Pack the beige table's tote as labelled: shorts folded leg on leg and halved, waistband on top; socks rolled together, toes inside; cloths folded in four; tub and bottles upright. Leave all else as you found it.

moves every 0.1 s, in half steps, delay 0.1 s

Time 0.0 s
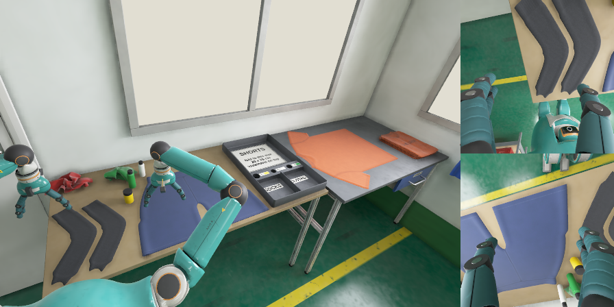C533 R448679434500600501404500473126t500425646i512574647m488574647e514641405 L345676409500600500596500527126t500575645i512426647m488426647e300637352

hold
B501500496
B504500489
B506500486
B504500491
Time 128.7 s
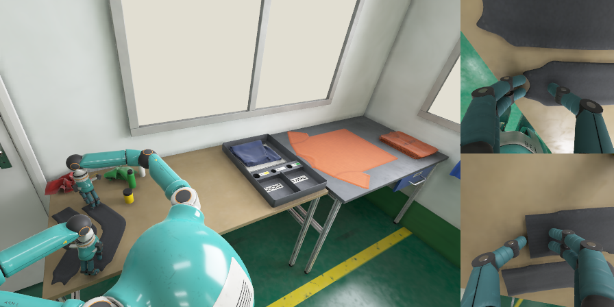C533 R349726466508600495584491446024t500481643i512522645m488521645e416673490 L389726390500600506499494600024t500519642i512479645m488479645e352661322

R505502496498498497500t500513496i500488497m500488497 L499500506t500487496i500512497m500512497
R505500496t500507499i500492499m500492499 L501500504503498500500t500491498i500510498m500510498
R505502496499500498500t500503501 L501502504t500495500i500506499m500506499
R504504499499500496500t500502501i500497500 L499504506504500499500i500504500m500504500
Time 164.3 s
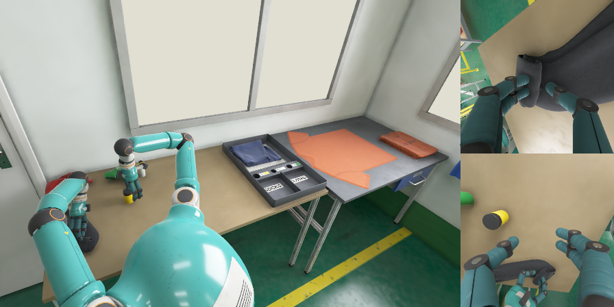C533 R406692454500600500568500427059t500461645i512537647m488538647e456655506 L362721417506589454487546588026t500522645i512479647m488479646e376653373

L493496515521494505500i500499500m500499500
L495498514521494505500
L497498512520494503500t500501500
L496496508520494503500
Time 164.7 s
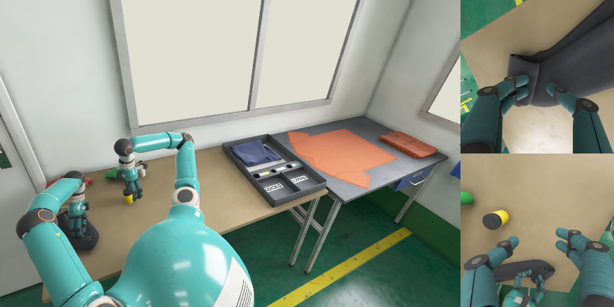C533 R406692454500600500568500427059t500461645i512537647m488538647e456655506 L361721420505595468482532593027t500522645i512478647m488478647e373648368

L498494504520494503500i500499500m500499500
L500488500520492503500
L501478494518490504500t500501500
L505468489518490504500
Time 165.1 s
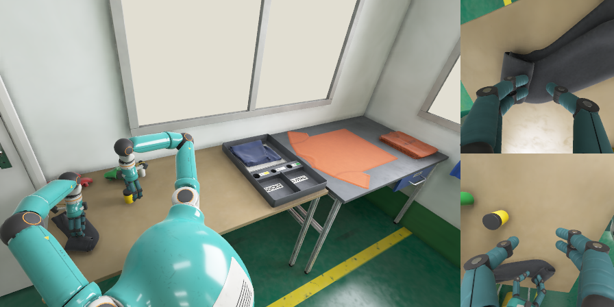C533 R406692454500600500568500427059t500461645i512537647m488538647e456655506 L361718421504598483475518595029t500523645i512477647m488478647e370642359

L507462485518492504500
L505462476516494505500
L506466468514496505500
L508472460511498502500e485484432
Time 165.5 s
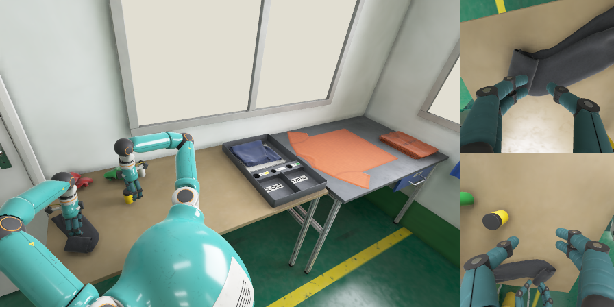C533 R406692454500600500568500427059t500461645i512537647m488538647e456655506 L362710416501600496470505595029t500524645i512477647m488477647e369634347

L507478455508500501500e479498431
L504486462e484504447
L502490476503500500500e489504468
L502496489e494504485
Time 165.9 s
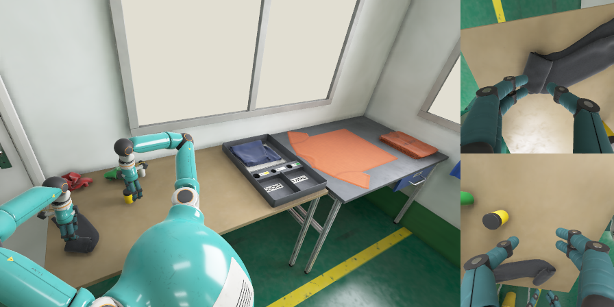C533 R406692454500600500568500427059t500461645i512537647m488538647e456655506 L363706408500600500470499595029t500524645i512477647m488477647e365634335

hold
hold
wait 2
L500500497 B500500499
L499500496500498500500 B501501497
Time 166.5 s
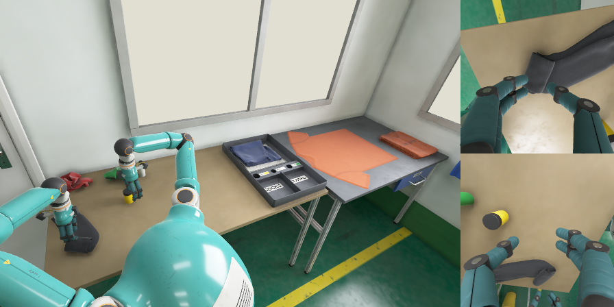C533 R406692454500600500568500427059t500461645i512537647m488538647e456655506 L363706408500600500470500595029t500524645i512477647m488477647e365634334

L498500494 B501501495
L499500491500498500500 B501501493
L500500490500496500500 B501502492
L499500488500496500500 B502502491
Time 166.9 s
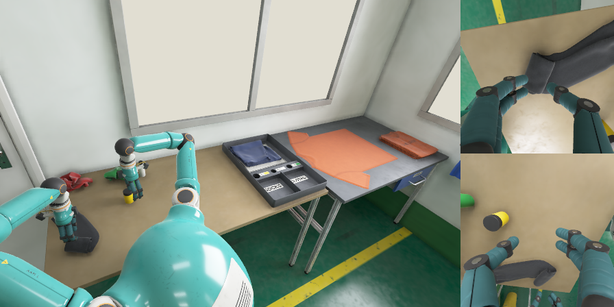C533 R407692455500600500567500426059t500461645i512537647m488538647e458655506 L363706408500600500470500595029t500524645i512477647m488477647e363634334

L499500486500496500500 B502502489
L498500484500494500500 B502503487
L500500483500494500500 B502503486
L499500481500494500500 B503503485
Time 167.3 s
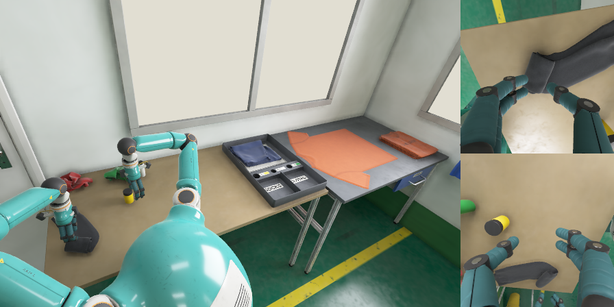C533 R409692457500600500564500423059t500461645i512537647m488538647e462655506 L363706408500600501470499595029t500524645i512477647m488477647e360633334

L497500480500494500500 B503503484
L497500480500492500500 B503504483
L499500476500492500500 B503504482
L498498474500492500500 B503504480
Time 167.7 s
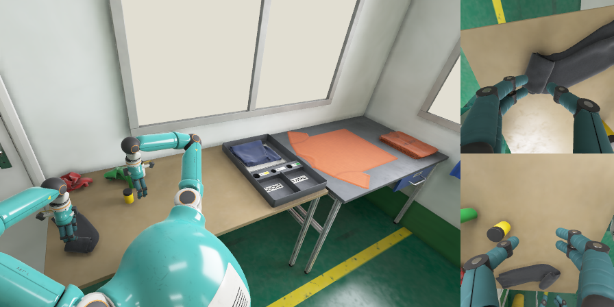C533 R413692459500600500559500420059t500461645i512537647m488538647e468655505 L363706408500600501469499595029t500524645i512477647m488477647e356632334

L498500474499492498500 B504504479
L500500473499492498500 B504505479
L499500471498492501500 B504505479
L499500471498490501500 B504505477
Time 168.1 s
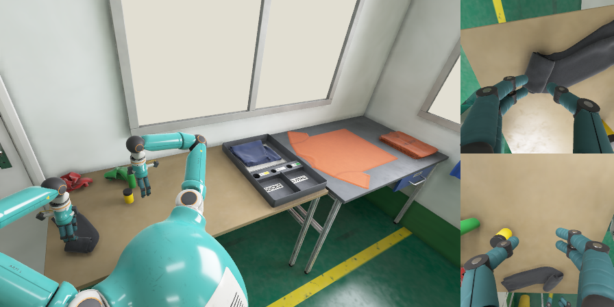C533 R416692462500600500555500416059t500461645i512537647m488538647e474655504 L363706408500600500470500595029t500524645i512477647m488477647e352632335

L499500471500490500500 B504505476
L499500471500492500500 B504505477
L498500470500492500500e502492472 B504505477
L498500470500490500500 B504505476
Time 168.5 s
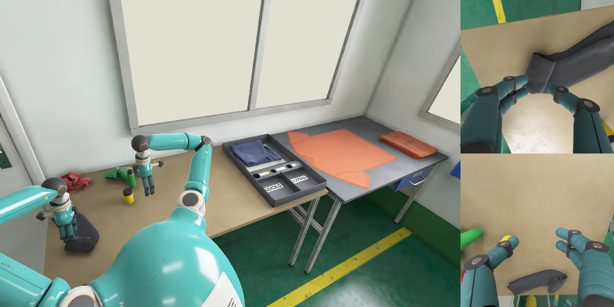C533 R421692464500600500549500413059t500461645i512537647m488538647e482655502 L363706407499600500470500595029t500524645i512477647m488477647e347631336

L498500470500490500500 B504505476
L499500471500490500500 B505505476
L499500471499490498500 B505505476
L498500470499490498500 B504505476
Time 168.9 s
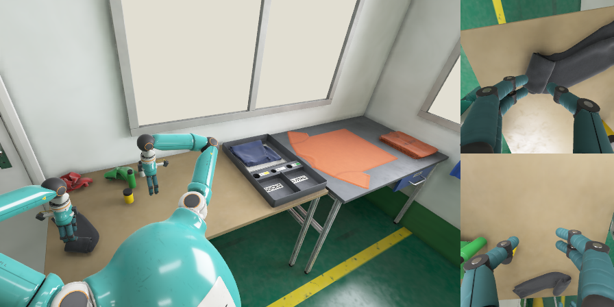C533 R425692466500600500542500409059t500461645i512537647m488538647e489655500 L363706408500600501470499595029t500524645i512477647m488477647e341630338

L498500470500492500500 B504504477
L499498471500492500500 B504504478
L500500473500490500500 B504505478
L500500473500490500500 B504505478
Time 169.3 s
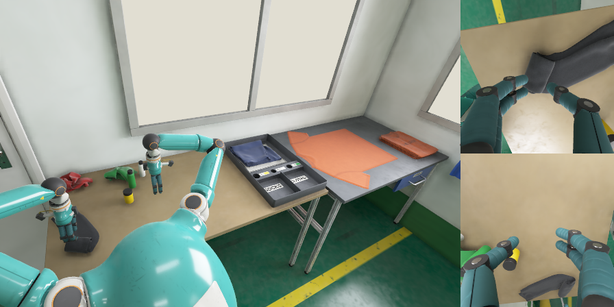C533 R431692469500600500535500406059t500461645i512537647m488538647e496655497 L363706408500600501470499595029t500524645i512477647m488477647e336631340

L498500474500492500500 B504504479
L498500477498492501500 B503504481
L499500478498494501500 B503504482
L499500476500494500500 B503504482
